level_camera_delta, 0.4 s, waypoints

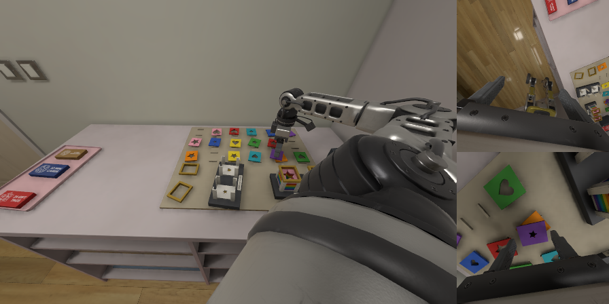R 209 399 496, 0 100 0, -37 0 -93, 70. L -470 -25 41, 0 100 0, 64 0 77, 110. Base. Head -50 40. Camera 1315, 0 64 76, 100 0 0

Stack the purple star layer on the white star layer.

R500522500500500500506 B500500500
